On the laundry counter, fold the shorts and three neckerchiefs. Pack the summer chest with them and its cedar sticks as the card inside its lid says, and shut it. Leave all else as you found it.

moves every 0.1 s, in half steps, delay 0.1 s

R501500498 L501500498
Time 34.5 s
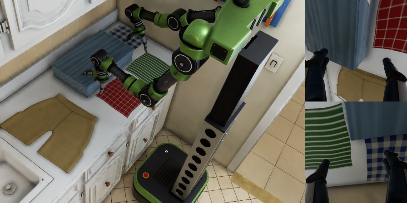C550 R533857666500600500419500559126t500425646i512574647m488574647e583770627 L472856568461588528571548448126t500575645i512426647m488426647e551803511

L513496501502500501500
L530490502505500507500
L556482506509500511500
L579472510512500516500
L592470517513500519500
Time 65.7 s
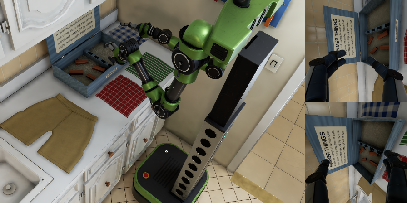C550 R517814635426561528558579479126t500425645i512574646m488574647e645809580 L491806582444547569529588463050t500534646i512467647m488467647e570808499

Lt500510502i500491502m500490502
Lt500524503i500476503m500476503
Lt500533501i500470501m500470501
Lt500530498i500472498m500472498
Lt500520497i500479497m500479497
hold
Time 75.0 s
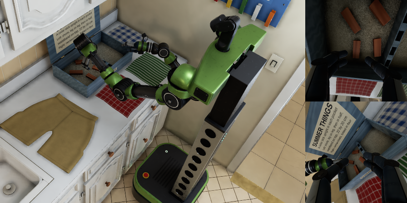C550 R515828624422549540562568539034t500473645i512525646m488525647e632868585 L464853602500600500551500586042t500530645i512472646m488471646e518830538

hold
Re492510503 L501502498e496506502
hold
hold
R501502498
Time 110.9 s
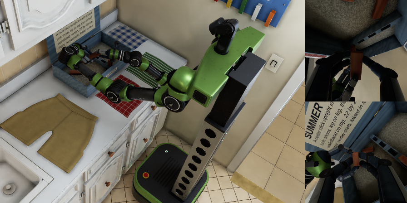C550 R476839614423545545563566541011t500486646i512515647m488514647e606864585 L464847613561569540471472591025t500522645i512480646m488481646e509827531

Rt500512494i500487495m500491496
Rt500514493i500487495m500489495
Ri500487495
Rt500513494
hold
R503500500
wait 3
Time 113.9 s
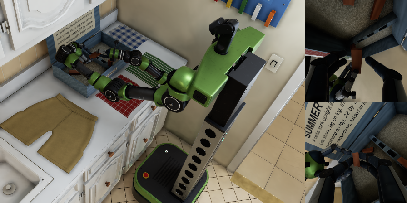C550 R476839616424548543564563544008t500488644i512513646m488514646e605863587 L459841609561568540471472591044t500531645i512470647m488470646e505822530

R507504535509482471500 L464456474
R507506535511480470500 L470464476
R508506533511478470500 L482476484
R509508532511478470500 L491486492
R511512530511478470500 L498496496
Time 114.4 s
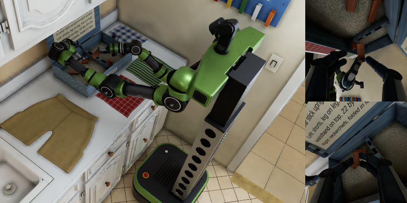C550 R477840623430561537569544558008t500488644i512513646m488514646e599859593 L452834605561568540471472591044t500531645i512470647m488470646e500815529

R509514529511478470500
R510516525511480470500
R511518523509480468500
R511518521509480468500
R511520521509480468500
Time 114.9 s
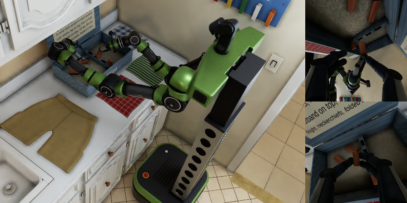C550 R479844629440574532566523572008t500488644i512513646m488514646e592854599 L452834605561569540471472591044t500531645i512470647m488470646e500815529

R512526516511480470500
R512534513511480470500
R512536511509480471500
R509532508508484475500t500512495i500487495m500489496
R506522505505490483500
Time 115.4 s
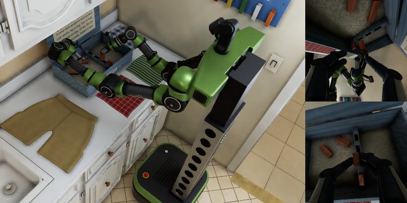C550 R481851632453583530557503582008t500488644i512513646m488514646e587849602 L452834605561569540471472591044t500531645i512470647m488470646e500815529

R504514501
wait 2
R503500500
hold
R503502500
R501504498
R501508498
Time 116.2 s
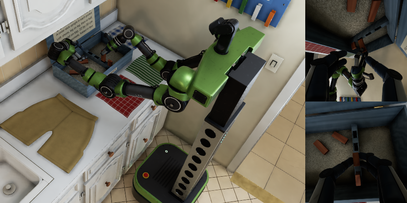C550 R482853632456585530556500583008t500488644i512513646m488514646e586849603 L452834605561569540471472591044t500531645i512470647m488470646e500815529

R501508498
R503510500
R503510500
R503512500
R503512500
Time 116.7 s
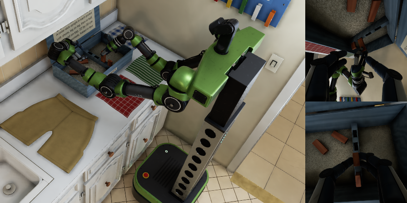C550 R482855632456585530556500583008t500488644i512513646m488514646e587849602 L452834605561569540471472591044t500531645i512470647m488470646e500815529

R501512498
R501512498
R501512498
R503512500
R503512500
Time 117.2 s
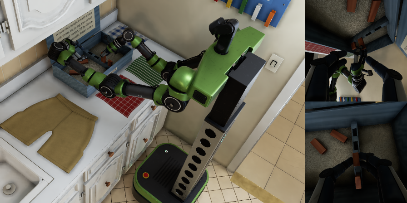C550 R482857632456585530556500583008t500488645i512513646m488514646e588850602 L452834605561569540471472591044t500531645i512470647m488470646e500815529

R503512500
R501512498
R501510498
R501510498
R503512500
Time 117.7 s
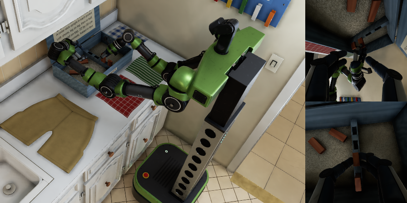C550 R482860632456585530556500583008t500488645i512513646m488514646e588851602 L452834605561569540471472591044t500531645i512470647m488470646e500815529

R503512500
R503512500
R503512500
R501512498
R501512498
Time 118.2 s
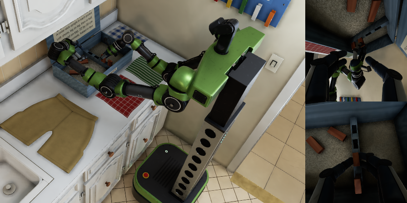C550 R482862632456585530556500583008t500488645i512513646m488514646e589851601 L452834605561569540471472591044t500531645i512470647m488470646e500815529

R501512498
R503512500
R503512500
R503510500
hold
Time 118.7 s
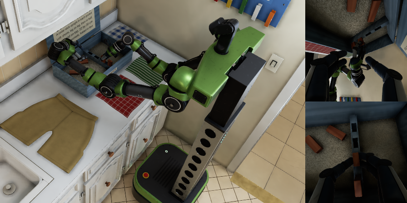C550 R482864632456585530556500583008t500488644i512513646m488514646e590852601 L452834605561569540471472591044t500531645i512470647m488470646e500815529

R500500500
hold
hold
R503502500
hold
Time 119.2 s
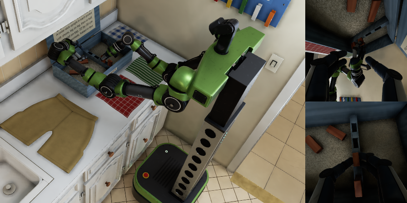C550 R482864632456585530556500583008t500487645i512513646m488514646e590852601 L452834605561569540471472591044t500531645i512470647m488470646e500815529

hold
Rt500507498i500492497m500493497
Rt500501500i500499500m500499500
Rt500499500i500501500m500501500
Rt500498499i500503500m500503500
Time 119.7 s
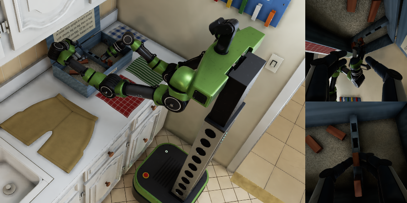C550 R482864632456585530556500583010t500486645i512514647m488514646e590852601 L452834605561569540471472591044t500531645i512470647m488470646e500815529

Rt500497500i500503500m500503500
Rt500498500
Rt500498500i500502500
Rt500498500
Rt500494500i500505500m500505500
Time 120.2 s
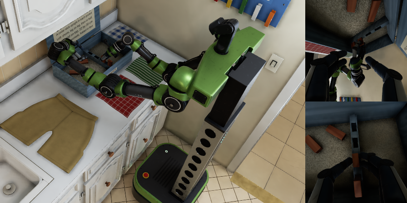C550 R482864632456585530556500583016t500483645i512517647m488517646e590852601 L452834605561569540471472591044t500531645i512470647m488470646e500815529

hold
Ri500504500
hold
R504492498t500498501i500502500m500502501
R511476494
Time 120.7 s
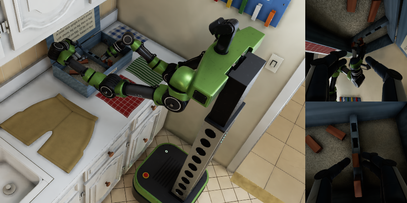C550 R482864632456585530556500583026t500478645i512522647m488522646e590852601 L452834605561569540471472591044t500531645i512470647m488470646e500815529

R519456487500500503500t500497500i500502500m500502500
R526440483498504509500
R531434482494508516500t500499500 L500502500499500502500
R534432485490514523500 L494506500496500507500
R535436488488518529500 L484512500491500516500
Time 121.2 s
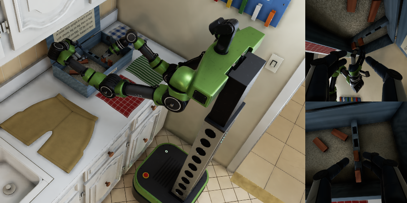C550 R486853629452582529558505581031t500475645i512524647m488524646e593854600 L452834605560569540471472592044t500531645i512470647m488470646e500814529

R533438492488520532500 L474520499486500525500
R532442494487520533500 L469526499481500531500t500499500i500501500m500501500
R532446496487520533500 L464530498478500534500t500495499i500504499m500503499
R533450499487520533500 L463530500478500534500t500499500i500501500m500501500
R534454503487520533500 L464530498480502535500
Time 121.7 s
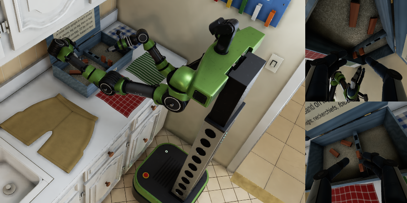C550 R493839628437572530566528570031t500475646i512524647m488524646e602860597 L445839605545584531476478595040t500529645i512472646m488472646e500810532

R534460506487520533500 L466530497480502535500t500501501
R533464511487520533500 L466530497478502537500
R532472512488520535500 L467528501477502536500t500499500i500501500
R531478516488520535500 L469528505477502536500m500501500
R527484518489518530500 L476534509478502534500t500498500m500501500
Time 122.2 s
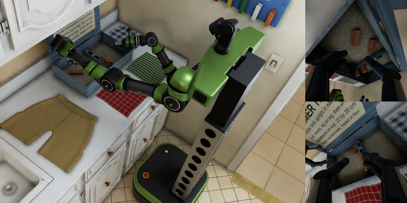C550 R499831630425557534565551556031t500475646i512524647m488524646e613865594 L436846604522596515482489598041t500529646i512472647m488471646e501808536

R522490517490516526500 L487550512479502533500t500499500
R515498513494512519500 L498568511482502530500t500499500i500501500
R509502508 L509578514486502525500m500501500
R505500504499502504500 L518578510489502519500
L521566510492500515500
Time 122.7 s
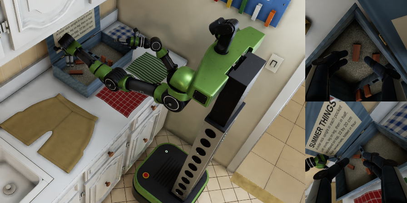C550 R503829633421548538561564547031t500475646i512524647m488524646e619867592 L434859606500600501485499599038t500528645i512473646m488472646e508816540

L517548507495500509500
hold
hold
hold
hold
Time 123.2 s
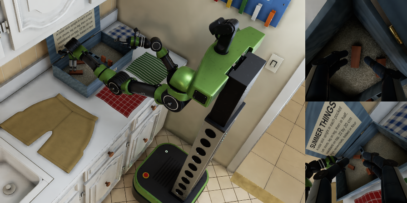C550 R503829633421548538561564547031t500475646i512524647m488524646e619867592 L436867608495600498485501599038t500528645i512473646m488473646e511821541

L501510498
L501518498
L503530497
L501538498
L501538498
L501530498
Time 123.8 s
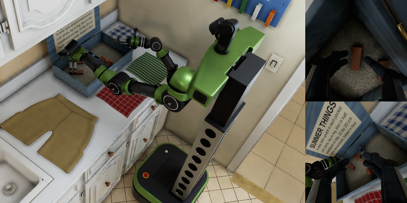C550 R503829633421548538561564547031t500475646i512524647m488524646e619867592 L436872608495600498485501599038t500528645i512473646m488473646e511821540

L503518500
hold
hold
L501500498
hold
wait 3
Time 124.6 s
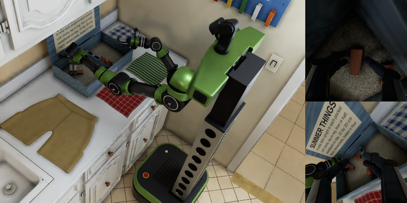C550 R503829633421548538561564547031t500475646i512524647m488524646e619867592 L436875608495600498485501599038t500528645i512473646m488473646e511822540

L501498498
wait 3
L501502498
L501504498
L501506498
L501508498
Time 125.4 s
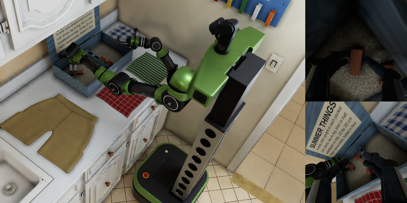C550 R503829633421548538561564547031t500475646i512524647m488524646e619867592 L436876608495600498485501599038t500528645i512473646m488473646e511822540

L503508500
L503510500
L503510500
L501510498
L501508498
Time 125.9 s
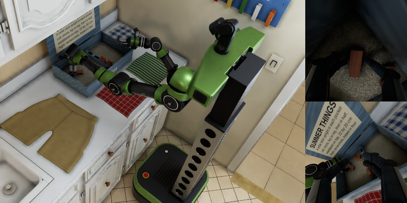C550 R503829633421548538561564547031t500475646i512524647m488524646e619867592 L436877608495600498485501599038t500528645i512473646m488473646e511822540

hold
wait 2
Lt500495500i500505500m500504500
hold
hold
Li500501500m500501500
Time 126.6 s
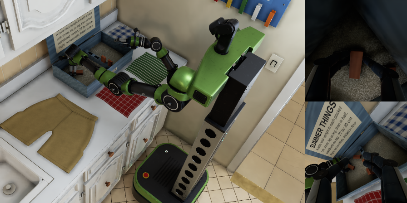C550 R503829633421548538561564547031t500475646i512524647m488524646e619867592 L436878608495600498485501599030t500524645i512477646m488476646e511821540

Lt500494498i500504499m500504499
Lt500489497i500508498m500508499
Lt500488496i500510497m500509498
Lt500489496i500511497m500509498
Lt500489496m500509497
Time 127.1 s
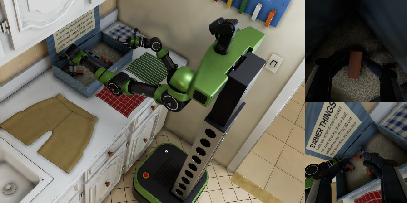C550 R503829633421548538561564547031t500475646i512524647m488524646e619867592 L436878608495600498485501599025t500520644i512478646m488478646e511821540

hold
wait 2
L500482497500500503500
L498462499
L504438498500500500500
L513428498501498493500
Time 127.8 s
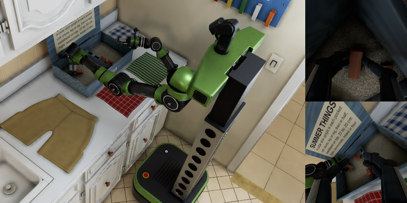C550 R503829633421548538561564547031t500475646i512524647m488524646e619867592 L436873608494600498485501599025t500520644i512478646m488478646e511822540

L527440497506492481500
L537464498509488471500
L541478502513486464500
R500502497 L540482506517486462500
R490504494 L537478509522488463500
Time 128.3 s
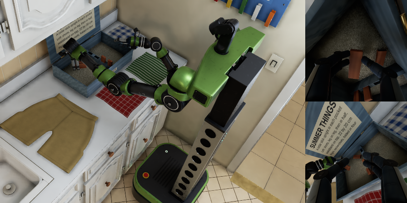C550 R502829633421548538561564547031t500475646i512524647m488524646e619867592 L443863608515599506477497597025t500520644i512478646m488478646e509821539

R476506487 L535476509523488464500
R455510479500502500500 L532470509523490464500
R440512471498502499500 L532468509524490463500
R434512463 L527464508524490463500
R432510459 L526460507524490463500
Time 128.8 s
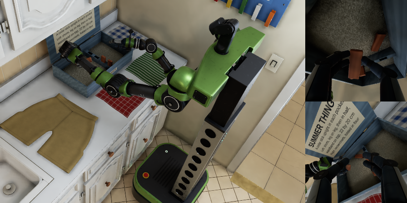C550 R493831629421549538562564546031t500475646i512524647m488524646e613866591 L451857611539589525467488594025t500520644i512478646m488478646e507821535

R433508455 L524456505526492464500
R436508452 L521454503525492466500
R439506449 L517460502521494470500
R441506449502498501500 L513466501517496478500
R452504455 L508480499510498485500
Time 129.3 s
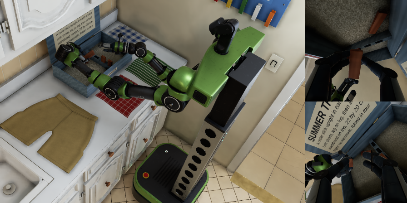C550 R478833618421549538562564546031t500475646i512524647m488524646e604862589 L455847612556571541458481589025t500520644i512478646m488478646e506822532

R465502464
R482502479
R494500489500500503500
L503500500
hold
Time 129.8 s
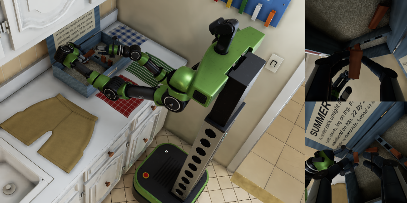C550 R473833614421548538561565546031t500475646i512524647m488524646e601861588 L455846612559569543457481588025t500520644i512478646m488478646e505822531

hold
hold
hold
L503500500t500490497i500511497m500510497
L504502501
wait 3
R497504500
R493510502501500498500t500501500i500499500
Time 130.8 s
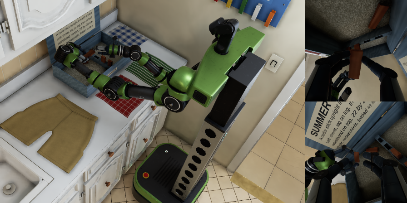C550 R473833614421547538561565546031t500475646i512524647m488524646e602861588 L456846613559569543458481588025t500521645i512479646m488478646e505822531

R486514501501502498500m500499500
R483518501503504500500m500501500
R479520500t500504499i500497499m500497500
R479524500503504500500t500501500i500499500m500501500
R482518503t500504499i500497499m500497499
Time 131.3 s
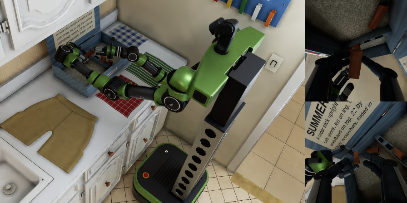C550 R469836614421547540562564546028t500477645i512522646m488523646e600860587 L456846613559569543457481588025t500521645i512479646m488478646e505822531

R486514501t500499500i500501500m500499500
R493508502500502500500
R498504499
hold
Rt500503500i500497500m500497500
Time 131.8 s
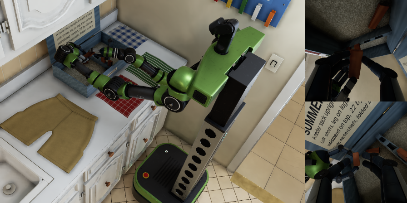C550 R466838615422547542563563545027t500477645i512522646m488522646e598860587 L456846613559569543457481588025t500521645i512479646m488478646e505822531

Rt500504500i500496500m500496500
Rm500496500
Rt500504500i500496500m500496500
Rt500504500i500496500m500496500
Rt500504500i500496500m500496500
Rt500504500i500496500m500496500
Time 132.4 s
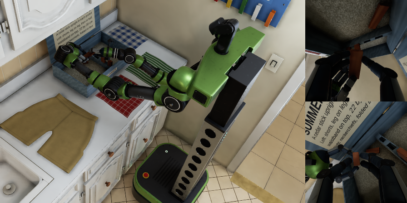C550 R466838615422547542563563545014t500484645i512516646m488516646e598860587 L456846613559569543457481588025t500521645i512479646m488478646e505822531

Rt500504500i500496500m500496500
Rt500504500i500496500m500495500
Rt500501500i500499500m500499500
Rt500506497i500496498m500496498
Rt500511495i500492497m500491496
Rt500514493i500489495m500488495
Rt500513494
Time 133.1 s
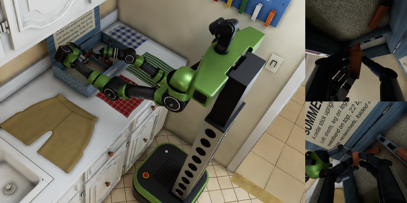C550 R466839615422547542563563545008t500487644i512513646m488513646e598860587 L456846613559569543458481588025t500521645i512479646m488479646e505822531

Ri500489496
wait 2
Lt500495499i500505499m500505499
Lt500501500i500501500m500501500
Lt500502500i500499500m500498500
Lt500503500i500497500m500497500
Lt500503500i500496500m500496500
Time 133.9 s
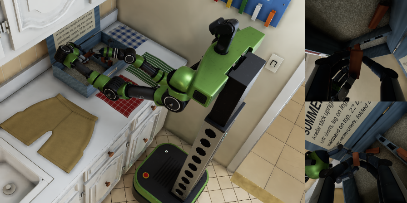C550 R466838615422547542563563545008t500487644i512513646m488513646e598860587 L456846613559569543457481588029t500523645i512477647m488477646e505822531

hold
Lt500503500
Li500498500
Lt500505500i500496500m500496500
hold
Li500497500
hold
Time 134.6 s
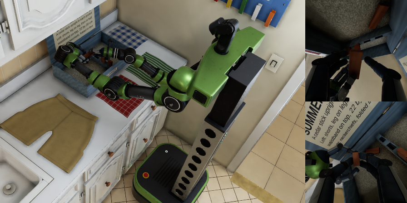C550 R466838615422547542563563545008t500487644i512513646m488513646e598860587 L456846613559569543457481588042t500530645i512471647m488471646e505822531

L498496496
L492488491
R502500507501498498500 L482476484
R501500517504496493500 L473464476
R501502533506492487500 L467456471
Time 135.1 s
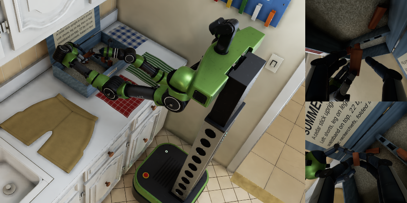C550 R466838616423548541563562546008t500487644i512513646m488513646e598859588 L453842610559569543457481588043t500531645i512470647m488470646e503819531

R500502545510486479500 L462452467
R501504554511484475500 L464456471
R499504555512482474500 L473464476
R502508552512482474500 L482476484
R503510548512480474500 L492486491
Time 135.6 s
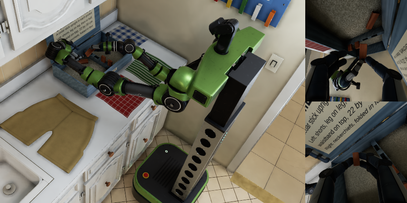C550 R466840627428558537567546558008t500487644i512513646m488513646e592855595 L445834605559569543457481588043t500531645i512470647m488470646e498810529

R506510545511482472500
R507514541512482471500
R507514538512482471500
R506516532514482472500
R509518526512482474500
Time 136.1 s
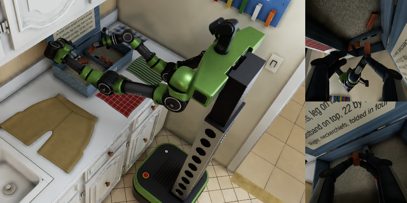C550 R467843636436569534565525571008t500487644i512513646m488513646e586849602 L445833604559569543457481588043t500531645i512470647m488470646e498809528

R511522521512482474500
R513526519511482472500
R514534515512482471500
R512536511511484475500
R510534506510486479500
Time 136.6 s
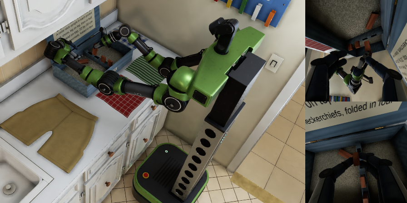C550 R469850640447578533558505581008t500487644i512513646m488513646e582844606 L445833604559569543457481588043t500531645i512470647m488470646e498809528

R507524504506492487500
R506512502504496493500
hold
hold
hold
R503502497500502500500
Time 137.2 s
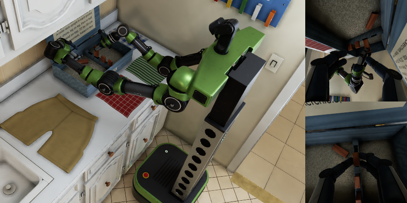C550 R470852640450580533555499584008t500487644i512513646m488513646e581843606 L445833604559569543457481588043t500531645i512470647m488470646e498809528

R503504497500504500500t500511496i500488495m500488495
R504506495500506500500
R504508498
R504510498
R503510500
